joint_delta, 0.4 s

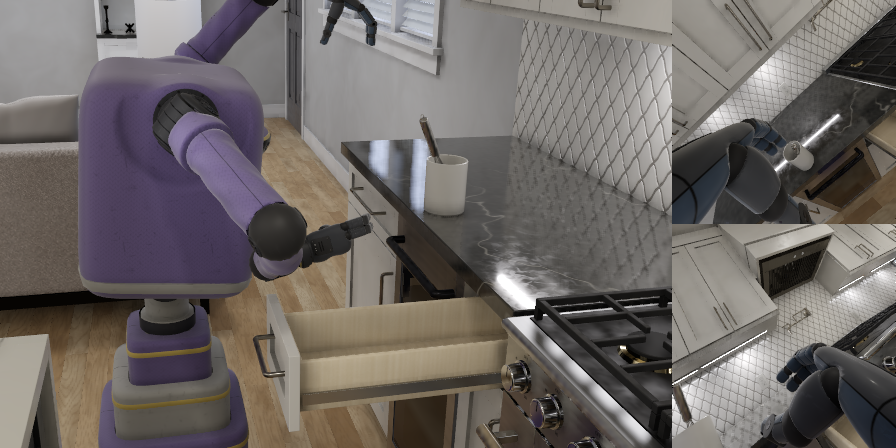R joints 57 63 -117 131 106 90 10, 386 -229 249, 77 64 0, 60 -71 36, 42, tips 17 12 106, 26 69 107, 7 69 107. L joints 140 8 -84 86 98 -98 79, 413 -25 599, 0 0 -100, -100 0 0, 83, tips 17 11 104, 26 -92 107, 7 -92 107. Torso joints 362. Camera -6 -1653 777, 23 91 -34, 97 -23 2

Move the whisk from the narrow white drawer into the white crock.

R403601427508347532473501t500500500i500500500m500500500 L500500500499500500499500
